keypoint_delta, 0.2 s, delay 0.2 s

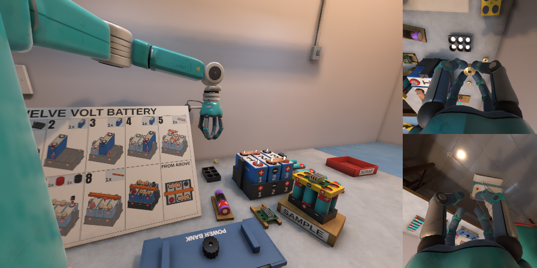R 457 0 -172, 0 100 0, -99 0 -16, 31, tips 0 -23 124, 22 0 123, 0 22 123, -22 0 123. L 35 132 489, 0 100 0, -89 0 45, 16, tips 0 14 123, 15 0 122, 0 -15 122, -15 0 122. Base. Head 46 14. Camera 283, 0 25 97, 100 0 0

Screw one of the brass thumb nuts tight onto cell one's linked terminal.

R500500500501500500501500500t500500500i500500500m500500500r500500500 L594493449513499492489499509t500487493i482500490m500520489r519500489 B500500500
